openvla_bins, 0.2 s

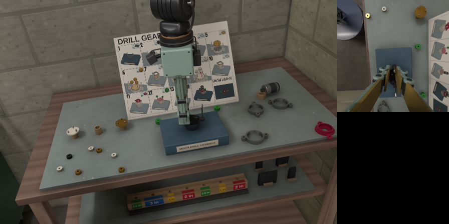R 48 9 913, 11 82 56, 4 -57 82, 19. Camera 637, -11 -82 -56

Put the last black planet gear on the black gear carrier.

127 122 124 128 128 128 28
